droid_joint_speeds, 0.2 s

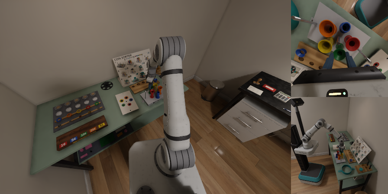R joints 0 40 95 0 45 -60, 635 0 121, 0 0 -100, -87 50 0, 37. Torso joints 522. Base. Camera -5 139 749, 63 -9 -77, -14 -99 0

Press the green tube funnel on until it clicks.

[0.00, -0.04, 0.00, 0.01, 0.03, 0.01, 0.66, -0.001, 0.000, 0.000, 0.00]
